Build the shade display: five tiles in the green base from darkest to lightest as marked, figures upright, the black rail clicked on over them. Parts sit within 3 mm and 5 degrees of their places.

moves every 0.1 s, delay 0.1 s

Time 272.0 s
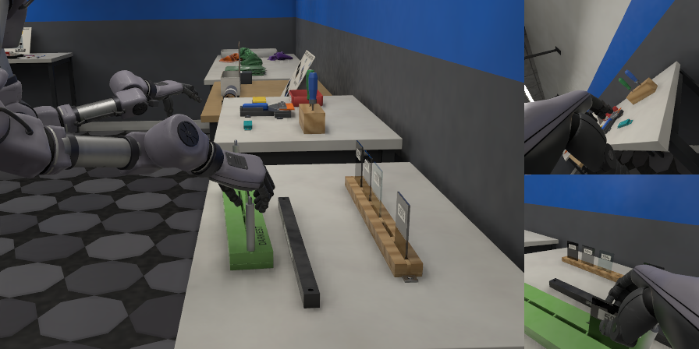C517 R496591518509587549597481517025t515526624i522567625m505565625r488563621l468565610e405539440 L444581698533580551438559448096t515512623i526395624m505394625r484394622l460398603e351569610

hold
hold
R500497500 L500497500
R500491500e501490499 L500491500e500491500
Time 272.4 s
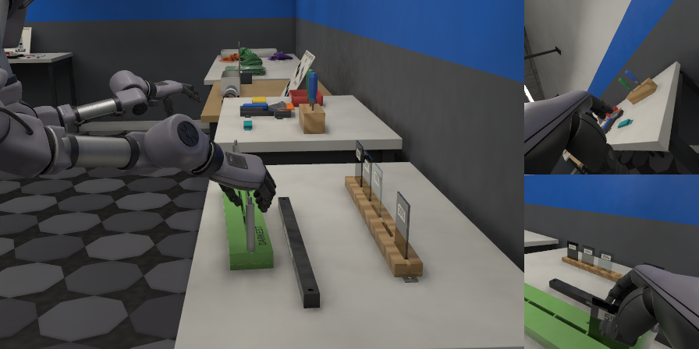C517 R496591518509587549597481517023t515528624i522566625m505566625r488566622l468567610e405539440 L444581698533580551438559448096t515512623i526395624m505394625r484394622l460398603e351569610

R500482500e501481499 L501482500e500482500
R500475500e502474498 L501475500e501477500
R500475500e503473496 L500475500e501478500
R500478499e502477498 L500478500e500479500
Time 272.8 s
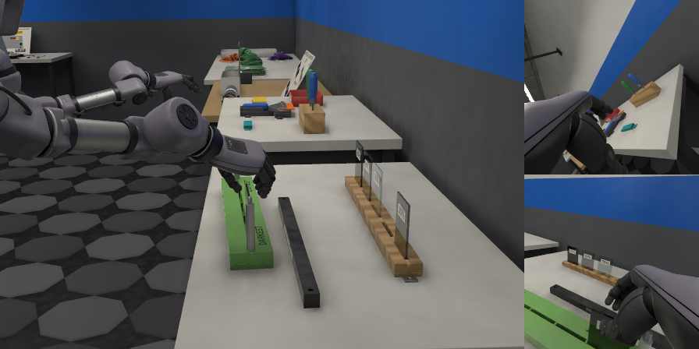C517 R496583519509587549597481517023t515528624i522566625m505566625r488566622l468567610e406532439 L444573698533580551438559448096t515512623i526395624m505394625r484394622l460398603e352563610

R500479500e501478499 L500478500e500479500
R500481500e499481501 L500481500e500480500
R500486500e496486505 L500485500e498479500
R500494500e495494505 Le498487500
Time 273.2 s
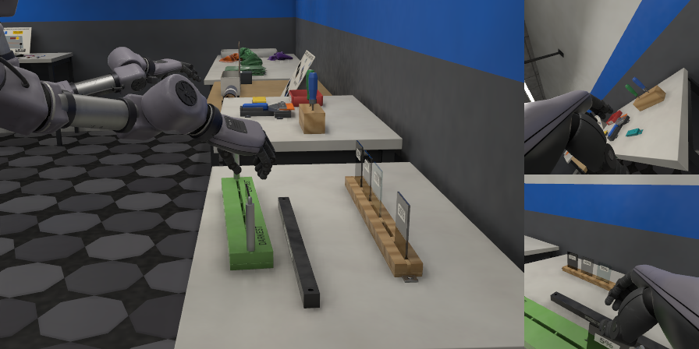C517 R496574518509587549597481517023t515528624i522566625m505566625r488566622l468567610e407523438 L444564698533580551438559448096t515512623i526395624m505394625r484394622l460398603e352554610

hold
hold
hold
hold
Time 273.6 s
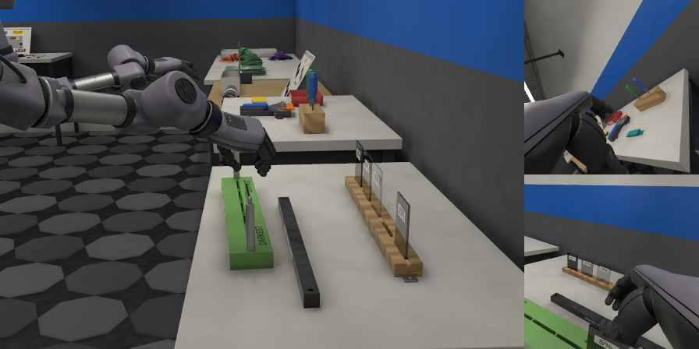C517 R496574518509587549597481517023t515528624i522566625m505566625r488566622l468567610e405522440 L444563698533580551438559448096t515512623i526395624m505394625r484394622l460398603e351551610

R511501506500501500500
R524502513500502500500
R538502521500503500500
R545503525499504500500
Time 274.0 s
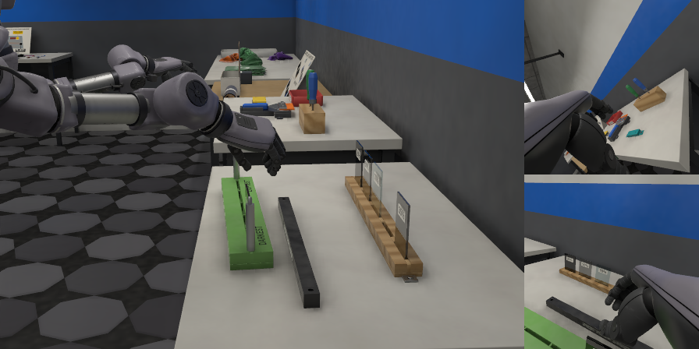C517 R502574522510587549597481515023t515528624i522566625m505566625r488566622l468567610e407527445 L444563698533580551438559448096t515512623i526395624m505394625r484394622l460398603e351551610

R549503527499505500500
R549503528499505499500
R548503527498505499500 L500500500
R549503527498505499500
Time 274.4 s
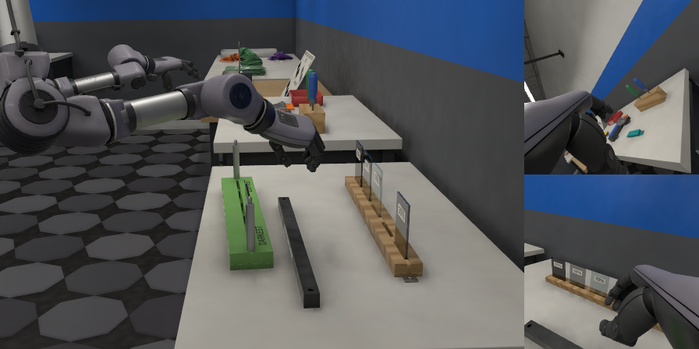C517 R522576532513587548598481509023t515528624i522566625m505566625r488566622l468567610e417542467 L444563698533580551438559448096t515512623i526395624m505394625r484394622l460398603e351551610

R549503527499505500500
R549504526499505499500
R550504526498505499500
R550504527498506499500
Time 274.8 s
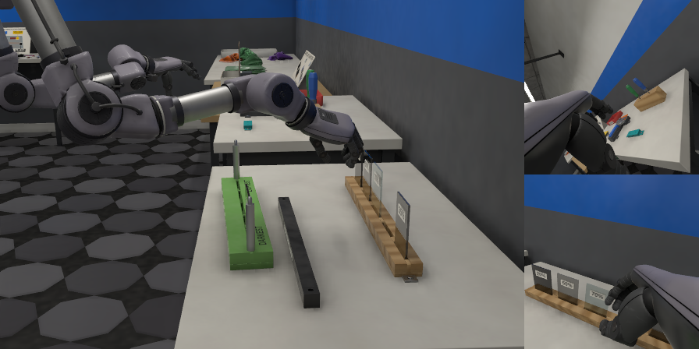C517 R543578544516587546598481503023t515528624i522566625m505566625r488566622l468567610e432545491 L444563697533580551438559448096t515512623i526395624m505394625r484394622l460398603e351551610

R546503525499505499500
R541503522499505499500
R531503515
R521502510499503499500
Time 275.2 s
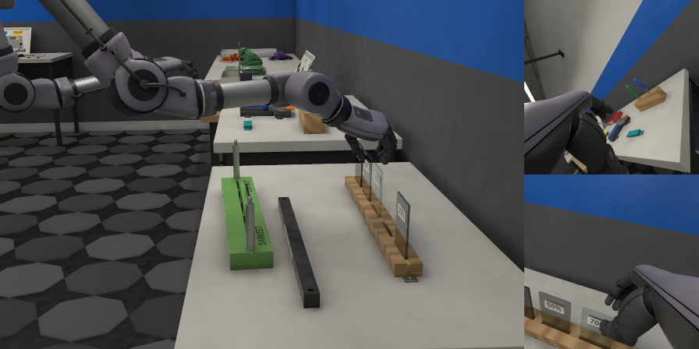C517 R562579554519588544598480498023t515528624i522566625m505566625r488566622l468567610e448537511 L444563698533580551438559448096t515512623i526395624m505394625r484394622l460398603e351551610

R510502503
hold
hold
hold
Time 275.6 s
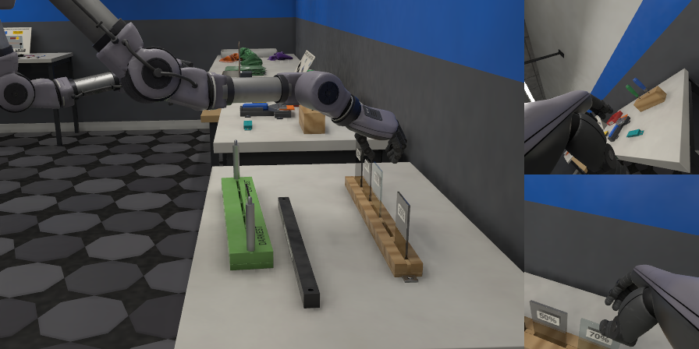C517 R566579555520588543598480496023t515528624i522566625m505566625r488566622l468567610e454533516 L444563698533580551438559448096t515512623i526395624m505394625r484394622l460398603e351551610

R500500500
hold
B502503500
B507511500
B514523500
B521535500
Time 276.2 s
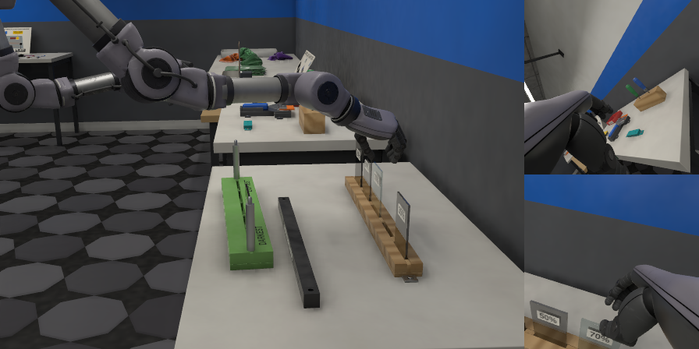C517 R566579556520588543598480496023t515528624i522566625m505566625r488566622l468567610e453533518 L444564699533580550438559448096t515512623i526395624m505394625r484394622l460398603e351551612

B527544500
B531551500
B534555500
B534556500
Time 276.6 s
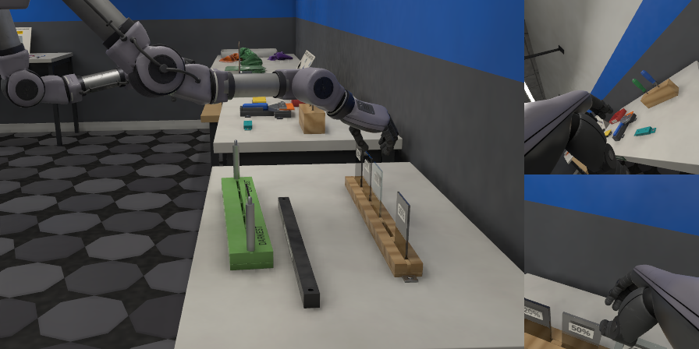C517 R565579577520588543598479496023t515528624i522566625m505566625r488566622l468567610e453533538 L444563719533580551438559448096t515512623i526395624m505394625r484394622l460398603e351551632

B532552501
B528546500
B523538500
B517529500
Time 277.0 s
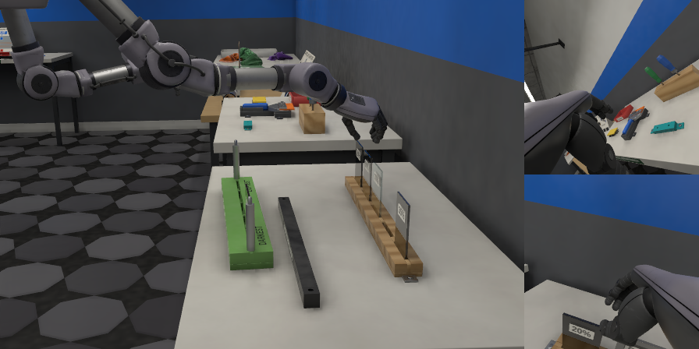C517 R565579603520588543598480496023t515528624i522566625m505566625r488566622l468567610e453533563 L444563745533580551438559448096t515512623i526395624m505394625r484394622l460398603e351551658

B509516500
hold
hold
hold
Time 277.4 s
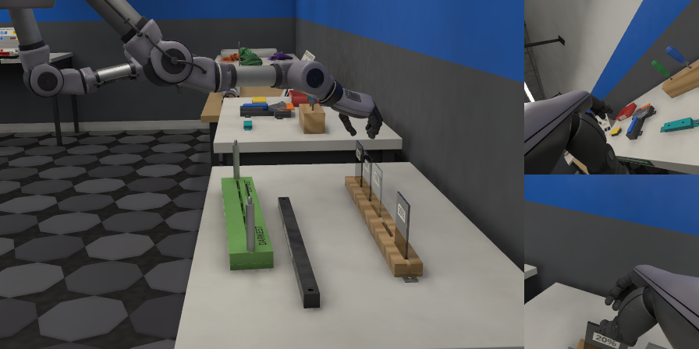C517 R565579613520588543598480496023t515528624i522566625m505566625r488566622l468567610e453533573 L443563755533580551438559448096t515512623i526395624m505394625r484394622l460398603e351551667

hold
hold
hold
R498515502i500499500m500499500r500498500l501497500
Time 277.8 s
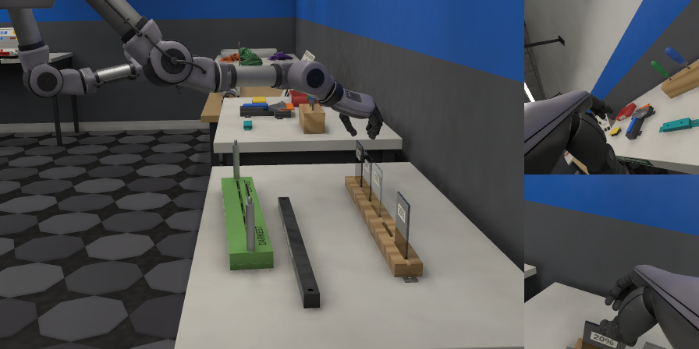C517 R565579612520588543598480496023t515528624i522566625m505566625r488566622l468567610e453533573 L443563754533580551438559448096t515512623i526395624m505394625r484394622l460398603e351551667

R497529504499500500500t500504500i500495500m500496500r500495500l501494500
R496532504r500495500l501494500
R499521502i500495500m500496500r500494500l501494500
R501513500t500503500i500495500m500496500r500494500l501494500
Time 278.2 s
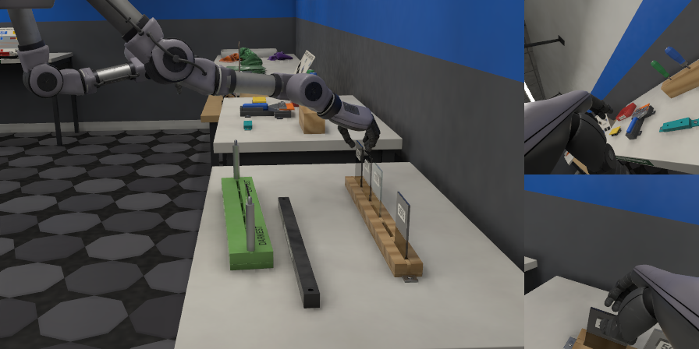C517 R564588613520588542598480496017t515530624i522562625m505563625r488562622l469562610e454531576 L443563754533580551438559448096t515512623i526395624m505394625r484394622l460398603e351551667

R501507500t500503500i500495500m500496500r501494500l501494500
R500503500t500503500i499495500m500496500r501494500l501494499
Rt500503500i499494500m500496500r501494500
Rt500503500i499494500m500495500
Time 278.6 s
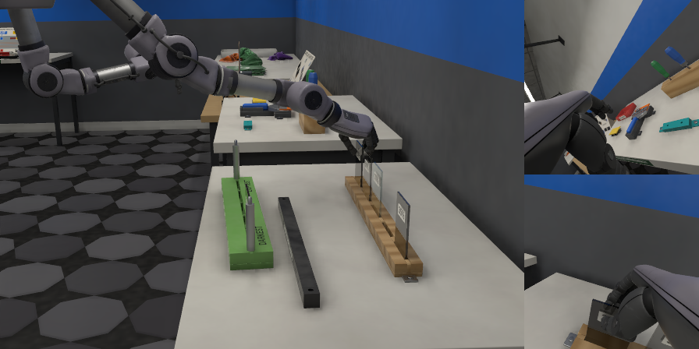C517 R564592613520588542598479496008t515534624i521556626m505558625r489554622l471554609e455530577 L443563754533580551438559448096t515512623i526395624m505394625r484394622l460398603e351551667

Rt500504500m500495500l500499500
Rt500499500m500495500l500501500
Rt501506498i500495498m500500499r500497499
Rt502517494i499490496m500498498r500496499l500499500
